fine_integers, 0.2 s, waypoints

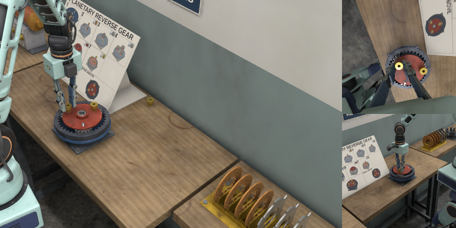R 327 278 114, 0 0 -100, 99 15 0, 25. Base. Camera -28 -714 934, 48 61 -64, 82 -57 7
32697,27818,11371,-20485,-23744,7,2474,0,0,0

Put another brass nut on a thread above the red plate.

32774,27712,11376,-25981,-17666,84,1549,-1,-4,-1
